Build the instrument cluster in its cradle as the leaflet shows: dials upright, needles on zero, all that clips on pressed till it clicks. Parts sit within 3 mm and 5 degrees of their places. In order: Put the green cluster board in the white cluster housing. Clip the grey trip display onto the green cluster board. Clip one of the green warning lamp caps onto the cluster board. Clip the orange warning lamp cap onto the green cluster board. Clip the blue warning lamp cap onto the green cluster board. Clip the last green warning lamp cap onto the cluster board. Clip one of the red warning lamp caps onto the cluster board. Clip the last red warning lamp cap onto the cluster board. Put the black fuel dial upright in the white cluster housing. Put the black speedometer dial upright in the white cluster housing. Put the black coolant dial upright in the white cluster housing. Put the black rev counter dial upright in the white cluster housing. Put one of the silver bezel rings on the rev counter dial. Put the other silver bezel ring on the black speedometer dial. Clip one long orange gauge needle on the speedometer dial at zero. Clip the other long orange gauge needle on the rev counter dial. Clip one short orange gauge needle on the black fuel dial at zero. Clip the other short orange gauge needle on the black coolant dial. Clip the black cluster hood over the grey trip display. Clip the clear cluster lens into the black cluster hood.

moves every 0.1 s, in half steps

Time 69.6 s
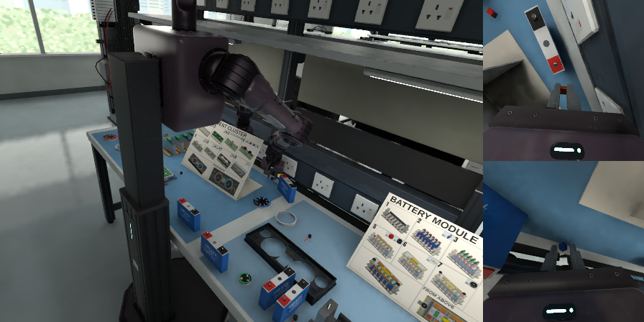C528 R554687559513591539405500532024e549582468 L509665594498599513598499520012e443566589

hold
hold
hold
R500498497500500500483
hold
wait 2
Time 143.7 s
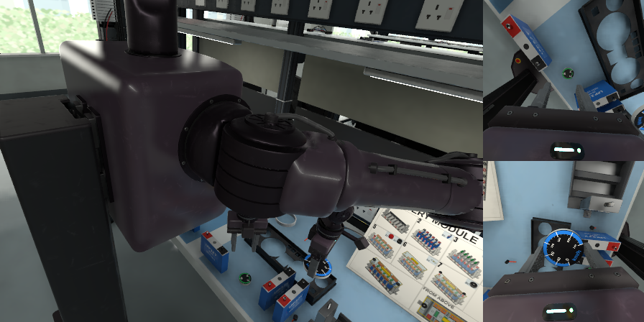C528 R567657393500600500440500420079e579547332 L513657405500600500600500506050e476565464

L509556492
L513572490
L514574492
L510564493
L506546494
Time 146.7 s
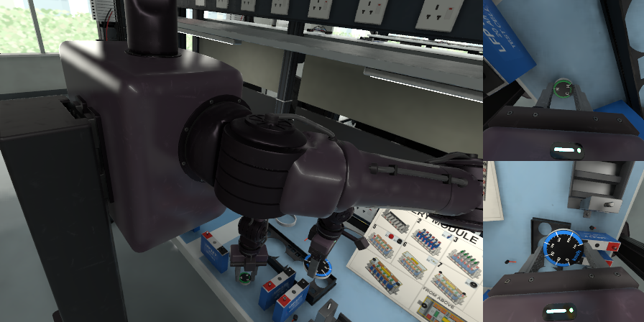C528 R567657393500600500440500420079e579547332 L517687404500600500600500509039e477578453

L487456527500538500500
L480472534500554500500
L478478538500560500500
L478478538500560500500
L480478537500560500500
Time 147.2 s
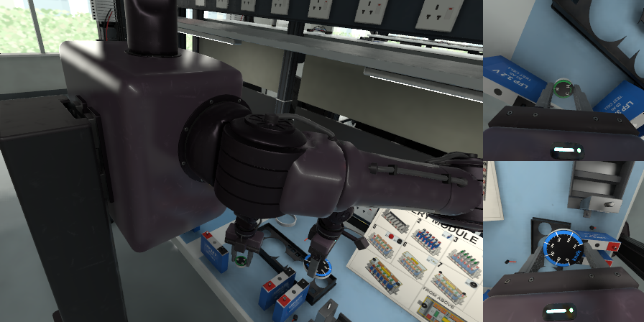C528 R567657393500600500440500420079e579547332 L513678412500600500594500467039e476567462

L480478537500560500500e496456524
L478478538500560500500e496452524
L480478537500560500500e491456523
L480478537500560500500e480468525
L478478538500560500500e471472528
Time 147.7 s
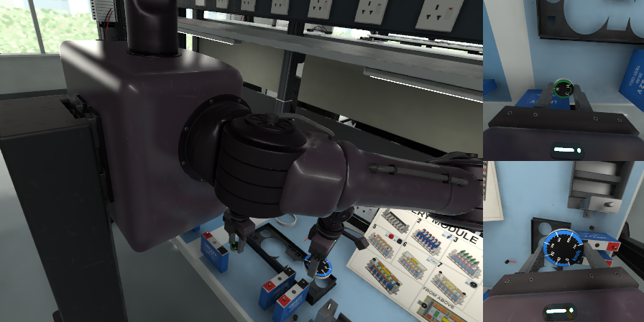C528 R567657393500600500440500420079e579547332 L507672423500600500556500417039e473556469

L477478537500560500500e464484527
L480476537500560500500e463484525
L480478537500560500500e470476521
L480478537500560500500e464482521
L481478535500560500500e464480521
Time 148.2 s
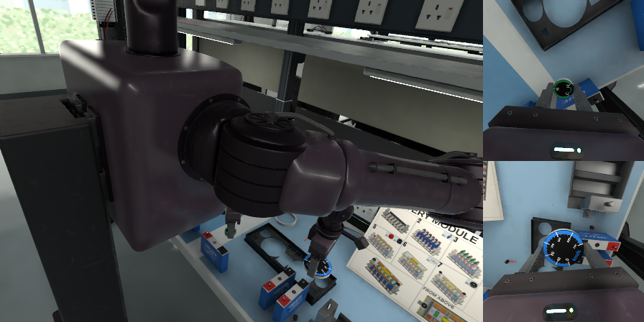C528 R567657393500600500440500420079e579547332 L502667432500600500507500400039e463550476

L480478537500562500500e462486518
L480478537500562500500e459486518
L480478537500560500500e457488517
L480480537500558500500e460486514
L481480532500556500500e463488511
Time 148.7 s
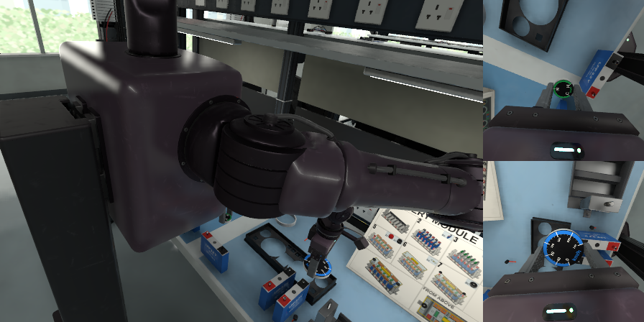C528 R567657393500600500440500420079e579547332 L497660444500600500446500416039e451546481

L484482527500548500500e467496507
L487488521500536500500
L493494510500520500500
L497496503
hold
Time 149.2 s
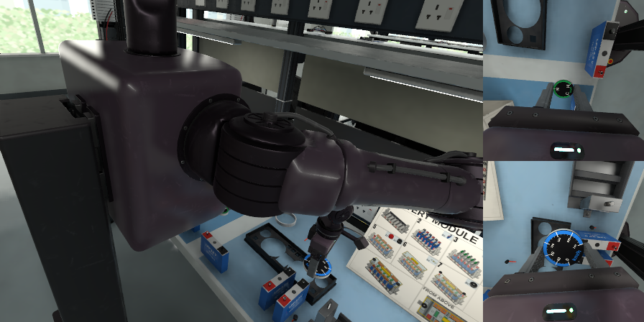C528 R567657394500600500440500420079e579547332 L495657448500600500425500434039e445544483

hold
hold
hold
B500501500
B500505500
B500510500
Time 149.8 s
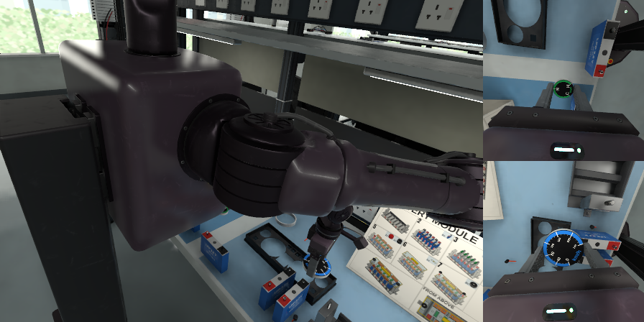C528 R566657394500600500440500420079e579547333 L494657449500600500425500434039e444544483

B499515500
B499520500
B499525500
B499530500
L497500500 B499535500
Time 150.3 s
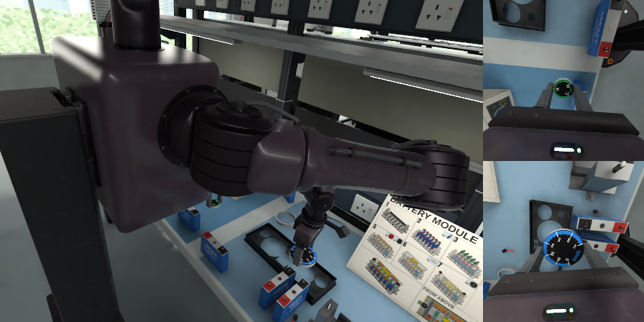C528 R557657404500600500440500420079e571547342 L485657459500600500425500434039e436544492

B499539500
B498543500
B498546500
B498550500
B498553501
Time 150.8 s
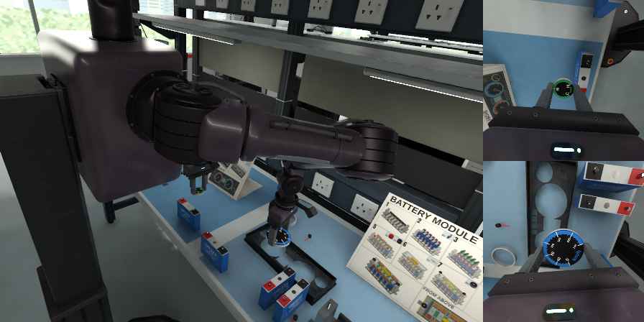C528 R539657423500600500440500420079e554547359 L467657477500600500425500434039e419544510

B498557501
B498559500
B497561500
B497563500
B498564500
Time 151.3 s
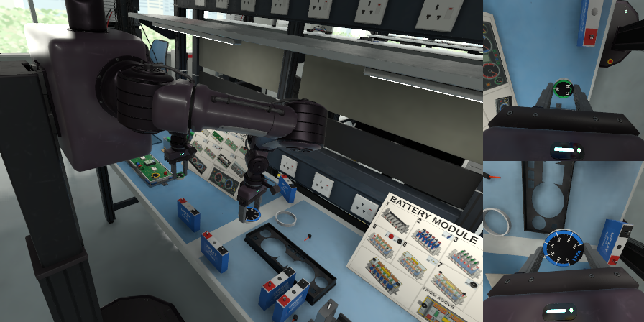C528 R516657447500600500440500420079e531547384 L444657502500600500425500434039e396544534

B498565500
B497566500
B497567500
B498566500
B498566500
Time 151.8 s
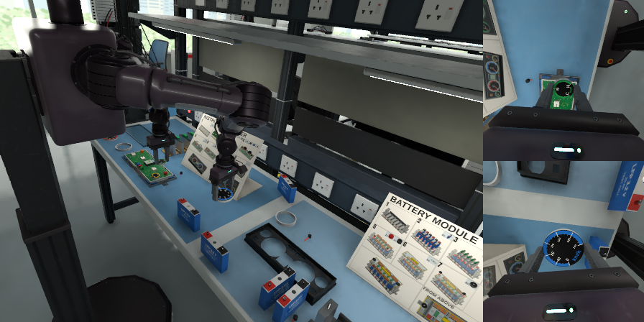C528 R493657472500600500440500420079e506547411 L421657526500600500425500434039e371544561

B497565500
B497563501
B498561501
B498560500
B498557500
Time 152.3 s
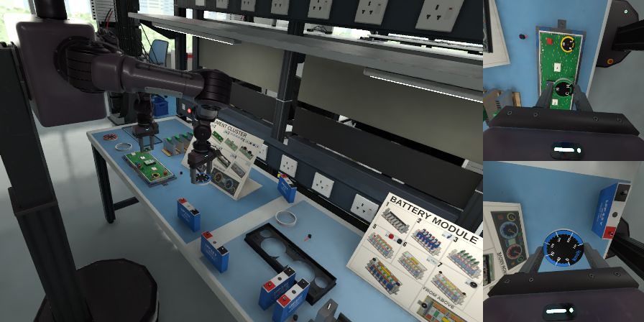C528 R467657500500600500440500420079e482547436 L394657554500600500425500434039e347544586

B498554500
B498551500
B498548500
B498543500
B498539500
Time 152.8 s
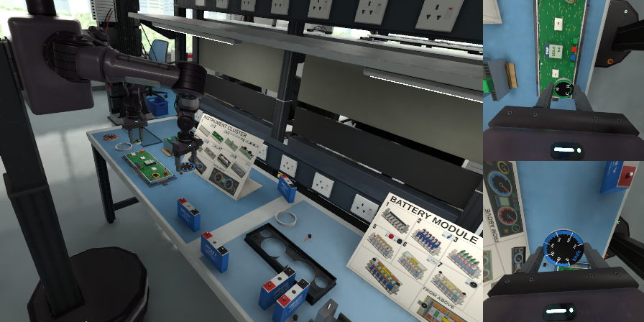C528 R448657519500600500440500420079e463547456 L376658574500600499425500434039e328544606

B499535500
B499531500
B499526500
B499521500
B500517500
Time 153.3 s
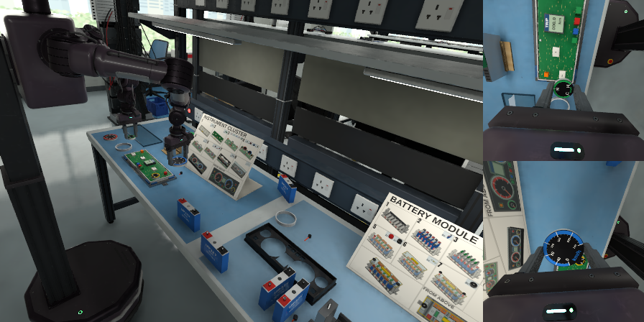C528 R438657530500600500440500420079e452547468 L366658585500600499425500434039e317544618

B500512500
B500506500
hold
hold
R485512490500488500500 L501522496
